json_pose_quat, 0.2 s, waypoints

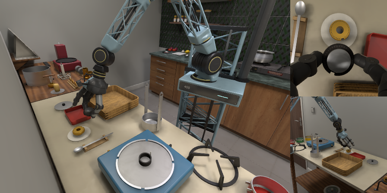R 653 -380 117, 37 -10 -92, -14 -99 5, 51, tips 0 -39 175, 30 96 176, 0 35 178, -30 95 176. Camera 1006 203 534, -73 -50 -47, -58 82 3
{"arm": {"position": [0.653, -0.380, 0.117], "rotation": [0.039, 0.978, -0.062, 0.194], "gripper": 0.051, "thumb": [0.000, -0.039, 0.175], "index": [0.030, 0.096, 0.176], "middle": [0.000, 0.035, 0.178], "ring": [-0.030, 0.095, 0.176]}}

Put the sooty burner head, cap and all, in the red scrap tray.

{"arm": {"position": [0.646, -0.433, 0.106], "rotation": [0.046, 0.976, -0.081, 0.197], "gripper": 0.036, "thumb": [0.000, -0.023, 0.172], "index": [0.030, 0.095, 0.176], "middle": [0.000, 0.012, 0.171]}}
